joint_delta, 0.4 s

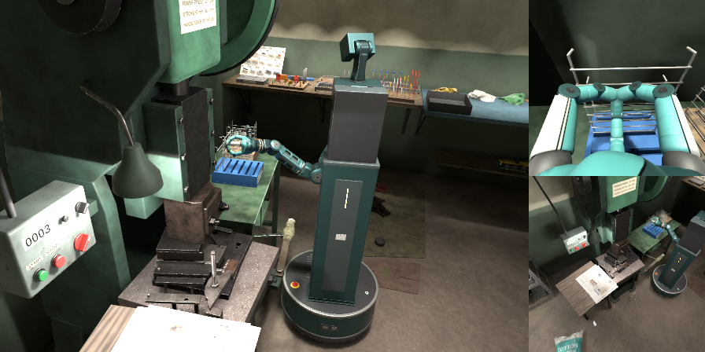R joints -85 15 109 67 -36 64, 72 596 990, 10 99 -9, 85 -13 -50, 0, tips 0 -7 136, 7 4 137, -9 5 136. Torso joints 545. Base. Camera -1640 205 1754, 88 10 -47, 12 -99 3

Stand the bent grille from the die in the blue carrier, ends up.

R501478450599522379499t500506496i492495492m509495494
